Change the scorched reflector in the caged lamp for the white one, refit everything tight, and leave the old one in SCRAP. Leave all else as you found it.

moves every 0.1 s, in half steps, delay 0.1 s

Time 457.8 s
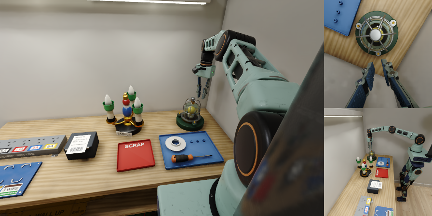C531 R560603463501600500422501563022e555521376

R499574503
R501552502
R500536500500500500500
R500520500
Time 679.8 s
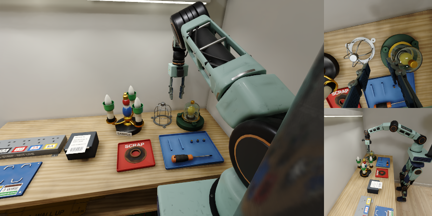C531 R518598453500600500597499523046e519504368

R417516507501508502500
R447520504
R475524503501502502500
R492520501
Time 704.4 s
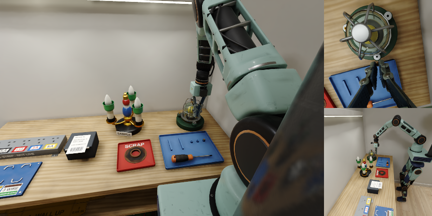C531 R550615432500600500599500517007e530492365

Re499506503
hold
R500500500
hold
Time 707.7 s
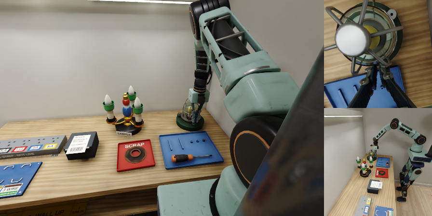C531 R549625433500600499599500517007e531499369

R500504500500528500500
R500504500500534500500
R500504500500534500500
R500504500500536500500
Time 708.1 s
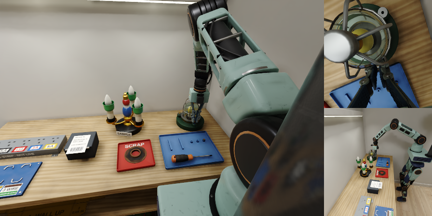C531 R549625433500600500600500494007e529500369

R500504500500534500500
R500500500500520500500
R500494500
hold
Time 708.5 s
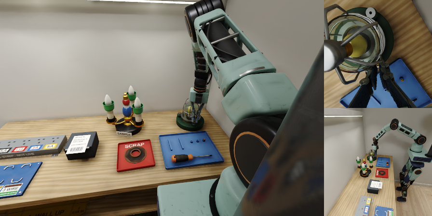C531 R549625433500600500598500478007e528500369

hold
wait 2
R500502500
R500504500
R500504500
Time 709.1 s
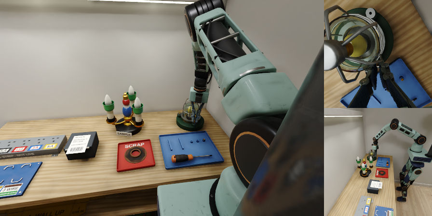C531 R549625433500600500598500478007e528500368

R500504500
hold
R500504500
hold
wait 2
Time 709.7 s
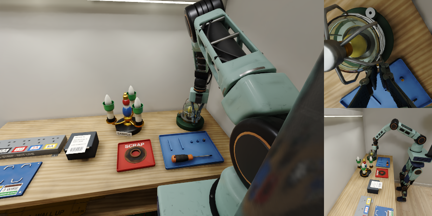C531 R549625433500600500598500478007e528500369

hold
hold
R501504502
R502504499
hold
R499504498
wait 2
R497504499
hold
R496504502
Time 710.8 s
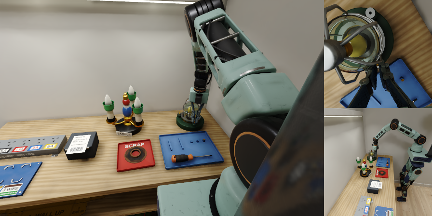C531 R549625433500600500598500478007e527500368

hold
R499504503
R500504504
hold
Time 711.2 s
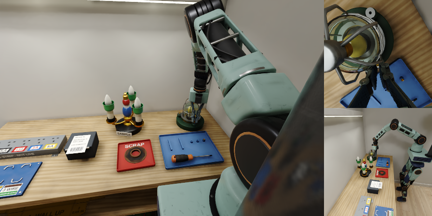C531 R549625433500600500598500478007e527500369

R502504504
R503502503
hold
R503502501
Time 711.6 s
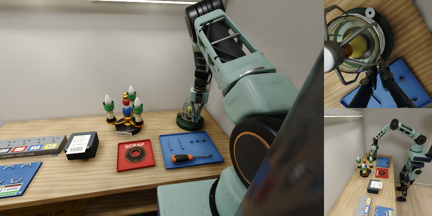C531 R550625434500600500598500478007e528500369

R502504499
R503504497
R500504496
R499504494
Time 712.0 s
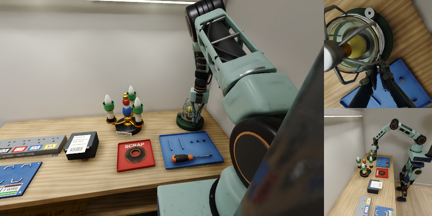C531 R550625433500600500598500478007e528500368

R497504493
R494504496
R493504499
R497504497
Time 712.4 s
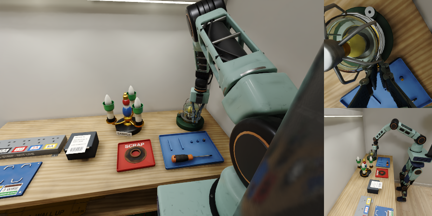C531 R549626433499600500598501478008e528500369

R501500497
R504502500
R503504501
R500504500
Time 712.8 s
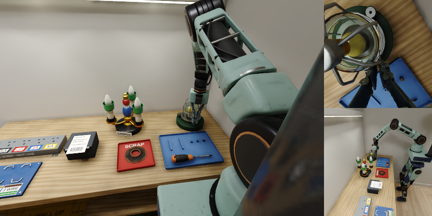C531 R550626433500600500598500478008e528500368

R500504500
R500504500
R500506500
hold
hold
hold
R500504500
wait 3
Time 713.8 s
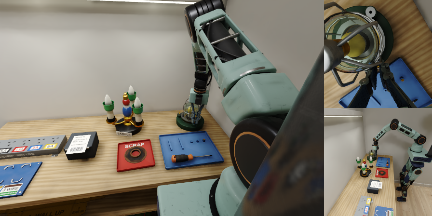C531 R549627433500600500598500478008e528500369

R501504502
R502502499
hold
R499504498
R498504496
R497504497
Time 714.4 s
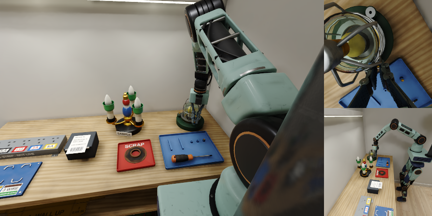C531 R549627433500600500598500478008e528500368

R496504500
R496504502
hold
R500504504
